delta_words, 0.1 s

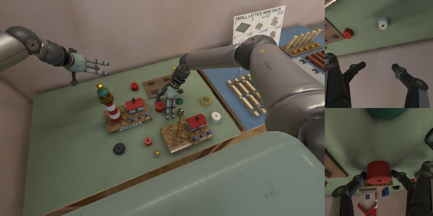R -9 713 469, -47 83 -32, 52 -4 -85, 52, tips 0 -35 145, 23 99 133, 0 34 147, -23 98 133. L -361 507 548, 4 83 56, -100 2 4, 61, tips 0 40 145, 23 -98 133, 0 -39 147, -23 -95 135. Base. Head -21 57. Camera 1538, 0 84 54, 100 0 0

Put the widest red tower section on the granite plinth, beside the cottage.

R up 10 close 16t500516496i500494505m500474493r500495504 L right 0 close 1t500500500i500496496m500500500r500496496 B500500500
